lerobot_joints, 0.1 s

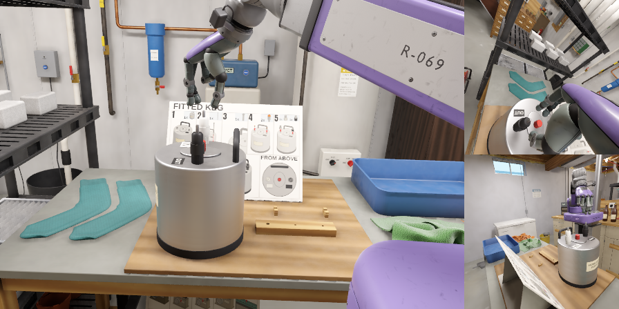R joints -43 107 36 8 -71 -16, 467 433 364, 3 -2 -100, 54 84 0, 37, tips 14 21 122, 24 74 124, 6 72 123, -8 28 68, -18 31 60. Torso joints 712. Base. Camera -218 324 490, 94 7 -32, 8 -100 3
{"j1.pos": -42.5, "j2.pos": 107.4, "j3.pos": 35.6, "j4.pos": 7.7, "j5.pos": -71.1, "j6.pos": -15.7, "grip.pos": 39, "thumb_x.pos": 14.4, "thumb_y.pos": 21.1, "thumb_z.pos": 121.5, "index_x.pos": 24.4, "index_y.pos": 73.6, "index_z.pos": 123.9, "middle_x.pos": 6.0, "middle_y.pos": 71.5, "middle_z.pos": 122.5, "ring_x.pos": -7.7, "ring_y.pos": 28.5, "ring_z.pos": 67.9, "little_x.pos": -17.8, "little_y.pos": 30.7, "little_z.pos": 60.4, "t1.pos": 712.1, "forward.pos": 0.0, "left.pos": 0.0, "turn_left.pos": 0.0}

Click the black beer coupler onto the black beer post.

{"j1.pos": -41.7, "j2.pos": 111.3, "j3.pos": 19.8, "j4.pos": 9.3, "j5.pos": -75.5, "j6.pos": -15.3, "grip.pos": 61, "thumb_x.pos": 14.9, "thumb_y.pos": 10.0, "thumb_z.pos": 121.6, "index_x.pos": 23.4, "index_y.pos": 83.4, "index_z.pos": 122.9, "middle_x.pos": 6.0, "middle_y.pos": 83.1, "middle_z.pos": 122.5, "ring_x.pos": -8.6, "ring_y.pos": 29.9, "ring_z.pos": 73.4, "little_x.pos": -17.3, "little_y.pos": 31.6, "little_z.pos": 65.9, "t1.pos": 712.0, "forward.pos": 0.1, "left.pos": 0.1, "turn_left.pos": 0.0}
